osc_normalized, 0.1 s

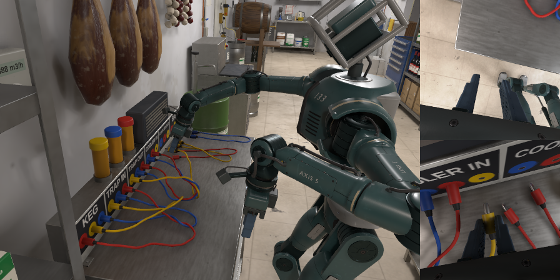R 622 -124 69, 34 1 -94, -1 -100 -1, 16. L 286 379 142, 14 0 -99, 1 -100 0, 32. Base. Camera 273 1003 647, 16 -90 -42, -98 -19 3

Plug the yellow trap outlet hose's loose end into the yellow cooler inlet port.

[0.039, 0.000, -0.005, 0.000, 0.000, 0.000, 1.00, 0.000, 0.000, 0.000, 0.000, 0.000, 0.000, 0.41, 0.000, 0.000, 0.000]
